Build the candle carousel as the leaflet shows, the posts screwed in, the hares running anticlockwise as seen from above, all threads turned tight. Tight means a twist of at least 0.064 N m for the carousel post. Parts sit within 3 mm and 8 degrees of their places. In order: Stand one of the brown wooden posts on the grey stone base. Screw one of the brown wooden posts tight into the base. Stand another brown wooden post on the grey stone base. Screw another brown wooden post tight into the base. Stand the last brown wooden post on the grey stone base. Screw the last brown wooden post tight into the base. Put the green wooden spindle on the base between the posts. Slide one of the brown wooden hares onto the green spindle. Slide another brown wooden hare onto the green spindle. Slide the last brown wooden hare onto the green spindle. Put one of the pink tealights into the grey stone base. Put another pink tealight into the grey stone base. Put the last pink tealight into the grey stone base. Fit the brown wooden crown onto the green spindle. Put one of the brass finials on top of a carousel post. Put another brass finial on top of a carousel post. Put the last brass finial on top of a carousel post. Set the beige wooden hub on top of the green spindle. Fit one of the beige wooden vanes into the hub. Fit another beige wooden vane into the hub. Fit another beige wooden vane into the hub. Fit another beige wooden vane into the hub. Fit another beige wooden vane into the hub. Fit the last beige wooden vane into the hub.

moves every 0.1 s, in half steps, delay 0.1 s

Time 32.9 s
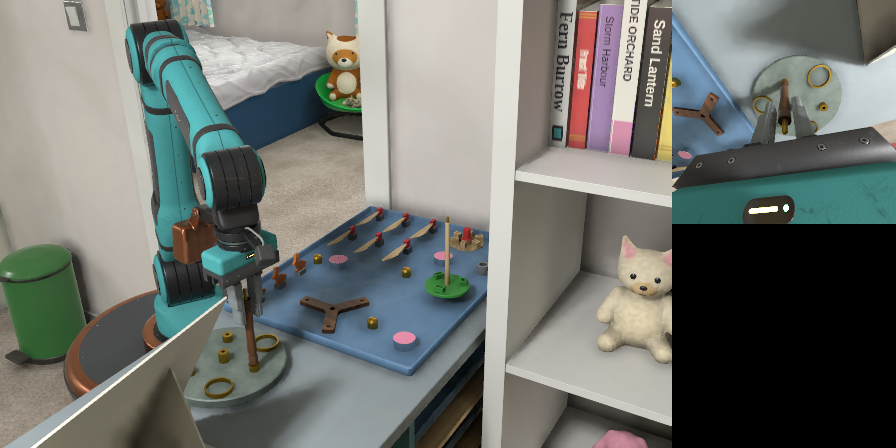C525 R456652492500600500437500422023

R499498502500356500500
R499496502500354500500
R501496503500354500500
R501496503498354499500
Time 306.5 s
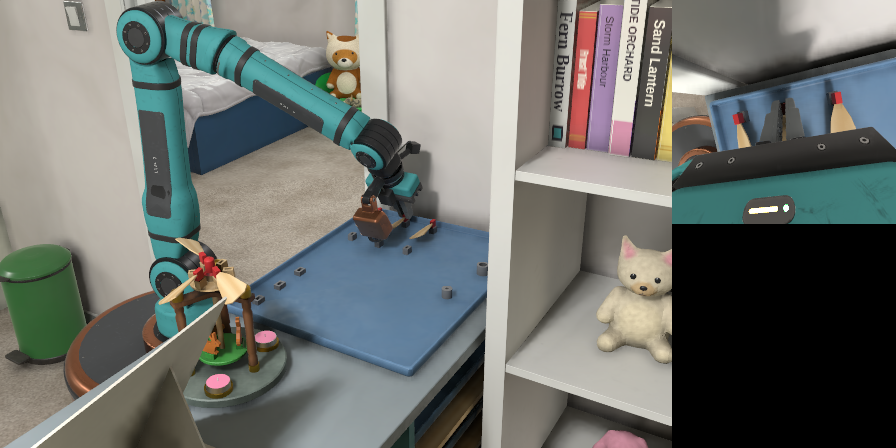C525 R530673627529587540581500441007

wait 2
R497490501
R498478499498498499500
R494452495498494499500
R486430484500488500500
R467410460500468500500
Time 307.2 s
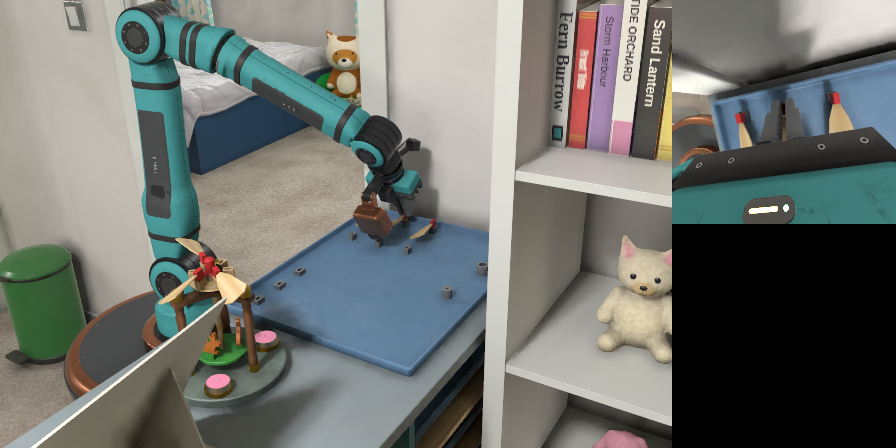C525 R530670627529587540581500442007

R445402436500444500500
R423402410500418500500
R406410390499400502500
R397416377499392502500
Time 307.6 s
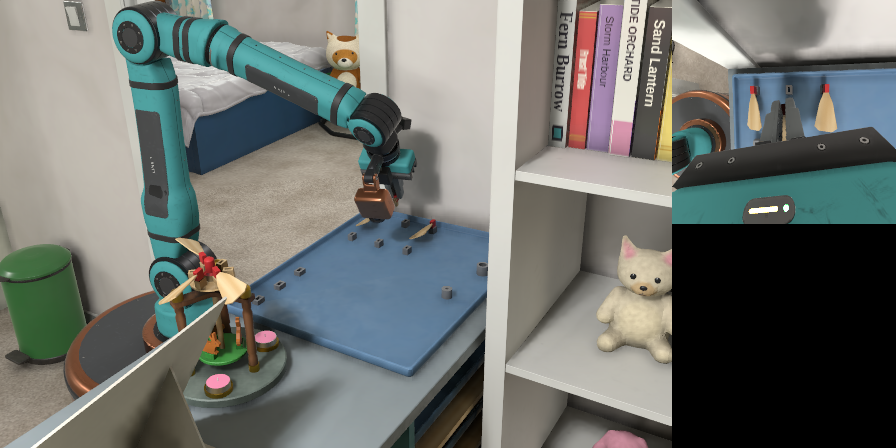C525 R523656618518587545594499465007

R395422369499390502500
R393428363501392503500
R392432361501394503500
R391436358499394502500
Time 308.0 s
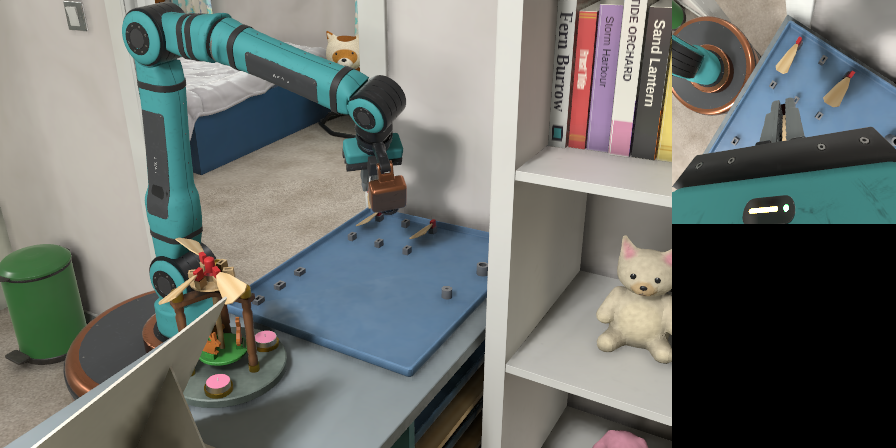C525 R506642598489588547597499525007

R390438355499396502500
R391440354498396504500
R394444353498396504500
R395446351498394504500
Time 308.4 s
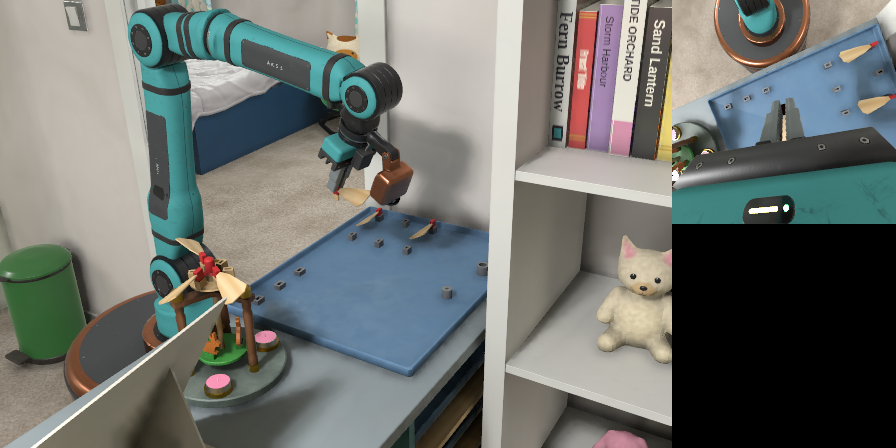C525 R489632574466588533567499574007

R397448347497394501500
R398450346497392501500
R400454345497390501500
R400460345497386501500
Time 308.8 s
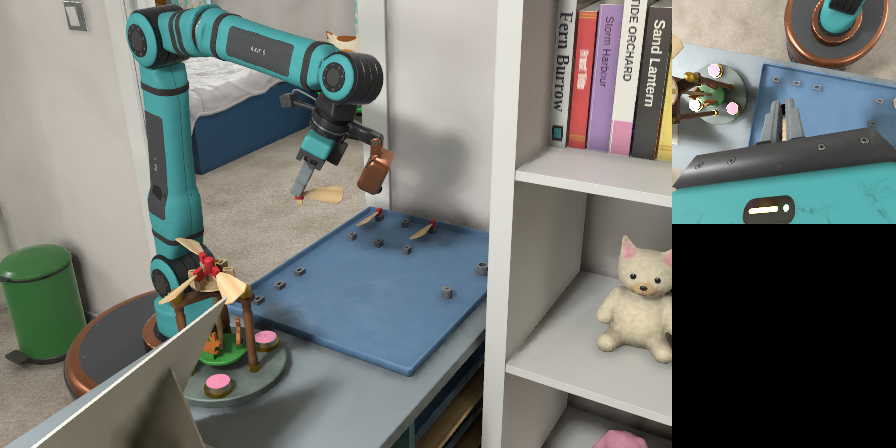C525 R472624549454588507514499599007

R402464346497384501500
R406472347497382501500
R414484354497382501500
R428506375497396501500
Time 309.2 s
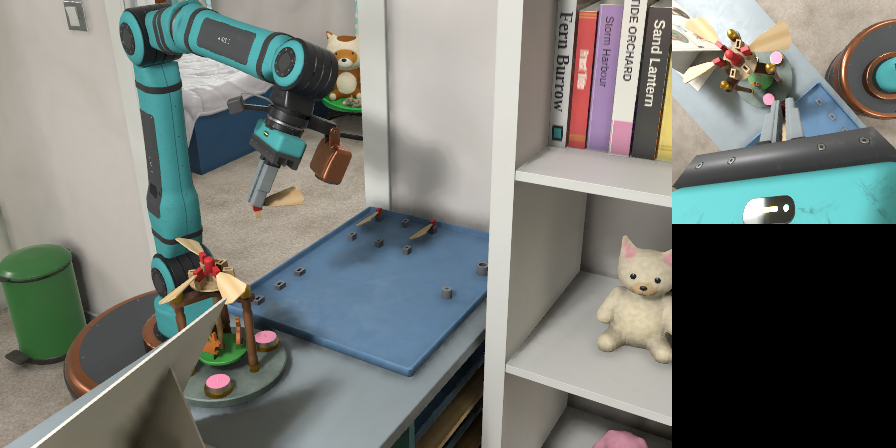C525 R456618523459589478451499587007

R441524400496416500500
R462536438496448500500
R479534467497472501500
R493522487
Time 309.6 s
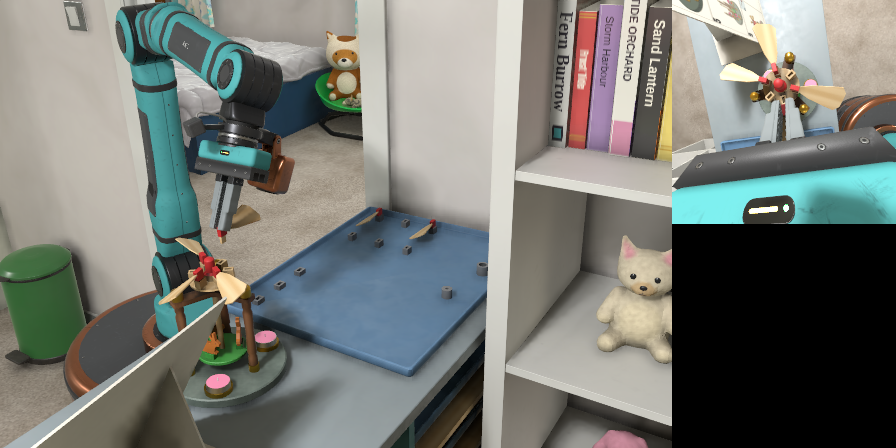C525 R446621505475588460415500552007

R497510496500496500500
hold
hold
hold
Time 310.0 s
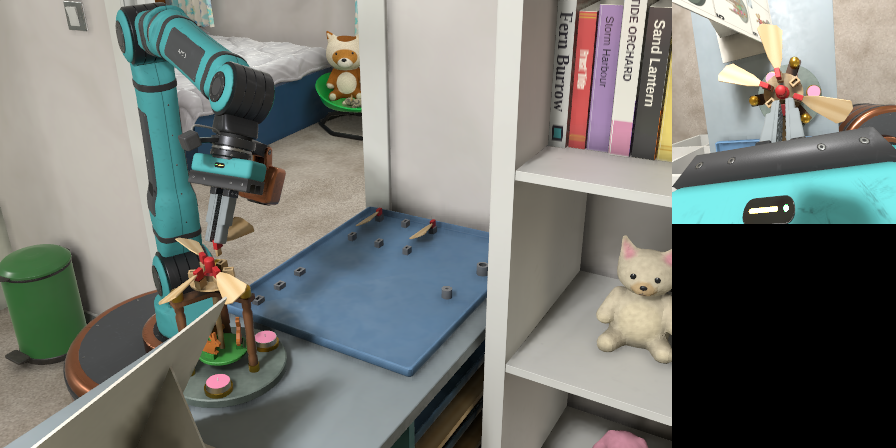C525 R445624503477588459412500548007

R500498504
hold
hold
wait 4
R502500501495502502500
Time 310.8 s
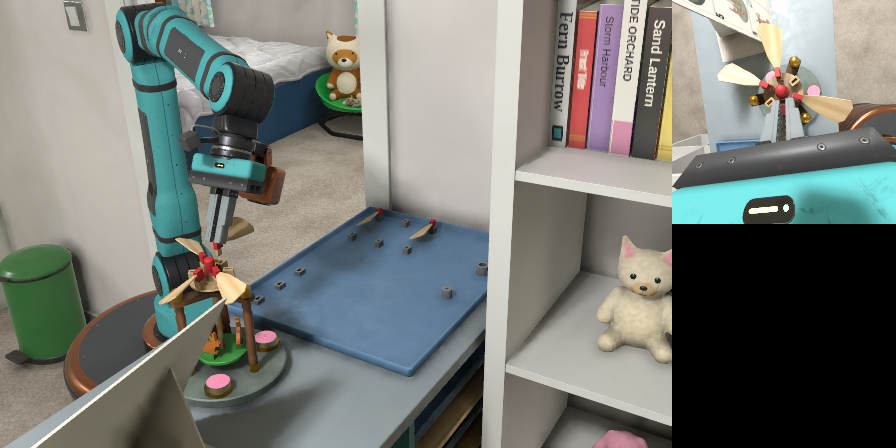C525 R445624503477588459412500548007

R505504498491504504500
R505506498
R502508501
R501510503
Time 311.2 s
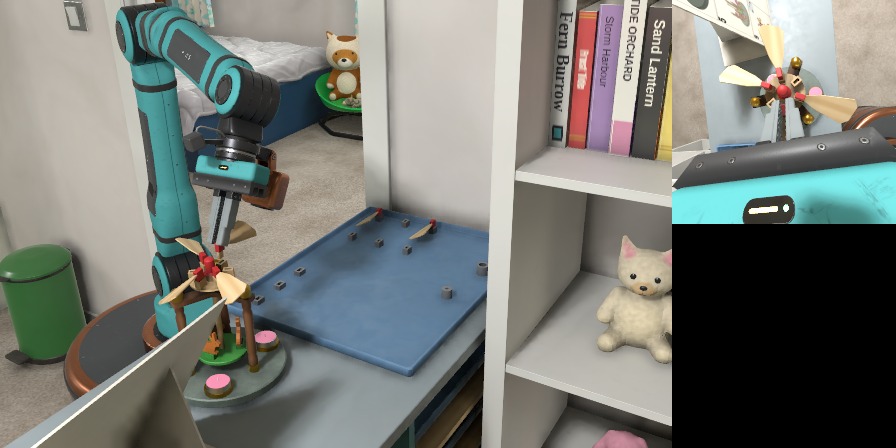C525 R446625503475586456413500550007

R498512504
R499512502
R499510502
hold
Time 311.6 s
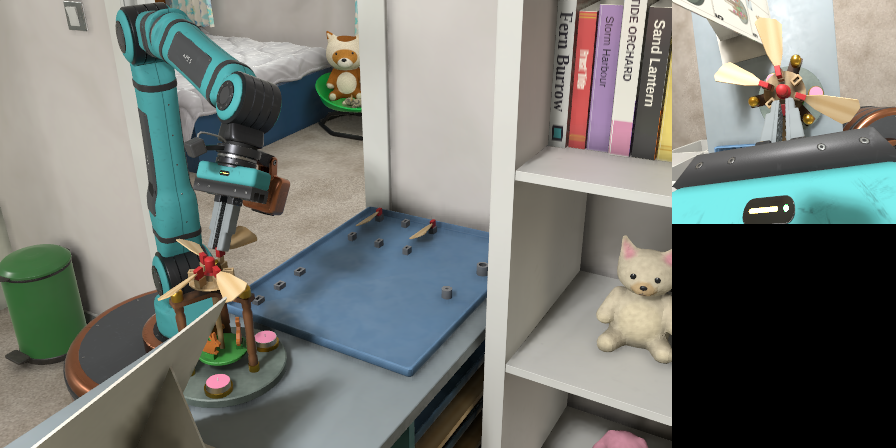C525 R445627503475586456413500550007

hold
hold
R498502499503500499500
R497498501505500498500
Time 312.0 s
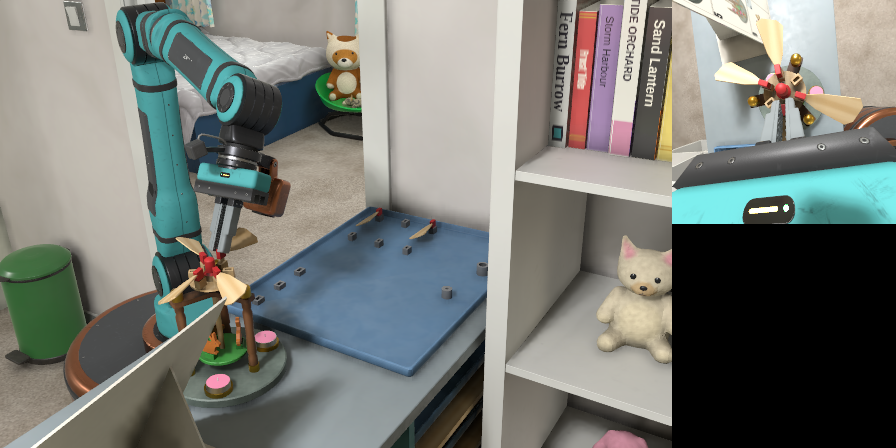C525 R446628503475586456413500550007

R497492501509500496500
R499486502510500494500
R499480502505500496500
R499478502498500499500
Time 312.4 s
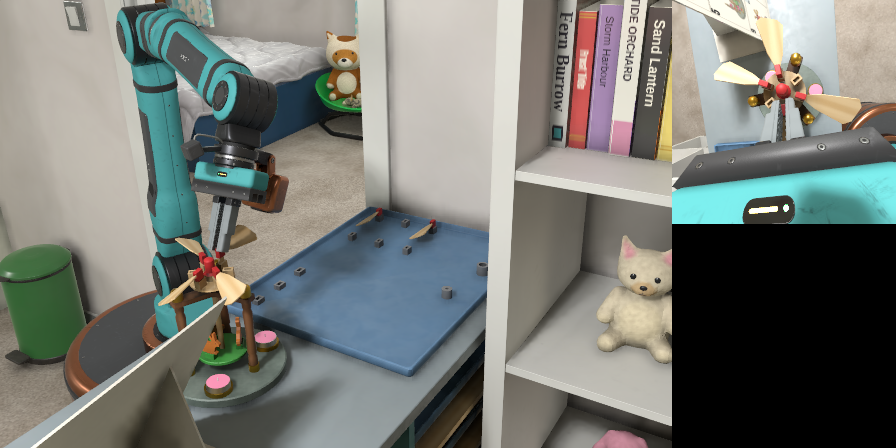C525 R445627502477589460413500550007

R500480504491500504500
R500484504490500506500
R502490505
R501494503496500503500
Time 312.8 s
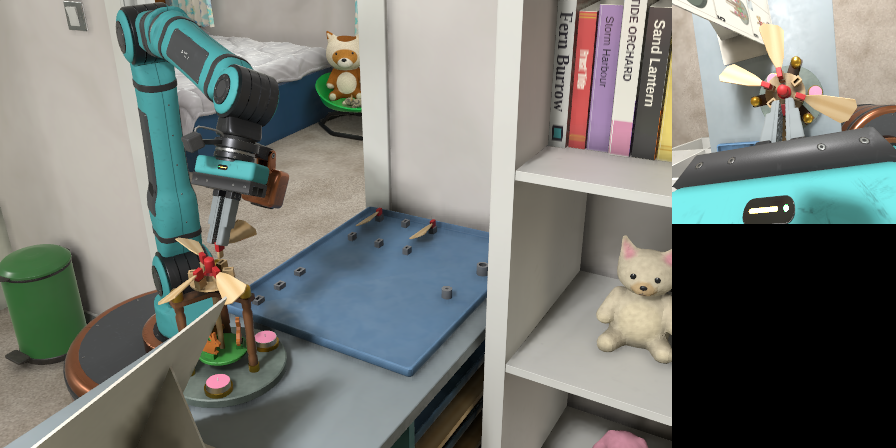C525 R445625503476587458413500550007

R501496503497500501500
hold
hold
hold
